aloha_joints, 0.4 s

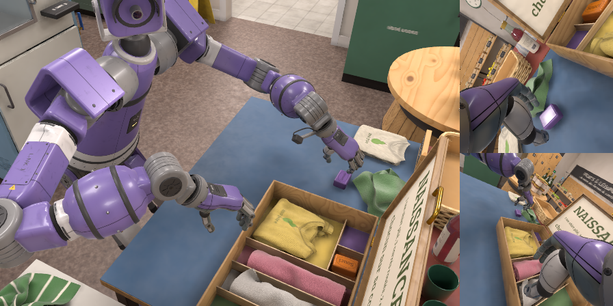R joints 75 75 -44 132 78 -59 7, 431 -195 985, 8 2 -100, 69 72 7, 52, tips 15 13 124, 21 80 125, 4 81 126, -13 81 122. L joints 74 37 -48 99 23 -86 28, 590 224 878, 0 35 -94, -99 12 5, 51, tips 15 -14 124, 21 -79 125, 4 -79 125, -13 -80 122. Torso joints 417. Base. Camera 694 -704 1699, -33 67 -66, 89 45 0
[1.289, 0.651, -0.846, 1.728, 0.409, -1.503, 0.482, 0.53, 0.015, -0.014, 0.124, 0.021, -0.079, 0.125, 0.004, -0.079, 0.125, -0.013, -0.080, 0.122, 1.301, 1.313, -0.770, 2.299, 1.363, -1.033, 0.114, 0.54, 0.015, 0.013, 0.124, 0.021, 0.080, 0.125, 0.004, 0.081, 0.126, -0.013, 0.081, 0.122, 0.417, 0.000, 0.000, 0.000]

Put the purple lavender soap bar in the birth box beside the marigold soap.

[1.307, 0.593, -0.884, 1.595, 0.357, -1.466, 0.458, 0.52, 0.015, -0.014, 0.124, 0.021, -0.080, 0.125, 0.004, -0.080, 0.125, -0.013, -0.081, 0.122, 1.236, 1.440, -0.750, 2.466, 1.230, -0.954, 0.437, 0.54, 0.015, 0.013, 0.124, 0.021, 0.080, 0.125, 0.004, 0.081, 0.126, -0.013, 0.081, 0.122, 0.417, 0.000, 0.000, 0.000]
